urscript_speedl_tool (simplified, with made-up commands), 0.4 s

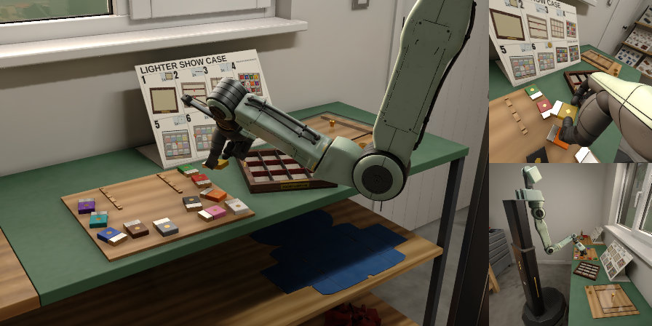R -56 542 1244, -30 94 15, 49 1 87, 18, tips 23 30 130, 23 80 131, 8 54 76, -14 51 68. Base. Camera 629, 0 40 92, 100 -1 0

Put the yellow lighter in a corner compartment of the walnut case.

speedl(in_tool([-0.075, 0.275, -0.028, -0.25, -0.15, 0.74]), a=5)
rq_move(249)
set_thumb([0.000, 0.000, 0.000])
set_index([0.000, 0.000, 0.000])
set_middle([0.000, 0.000, 0.000])
set_ring([0.000, 0.000, 0.000])
set_base([0.000, 0.000, 0.000])
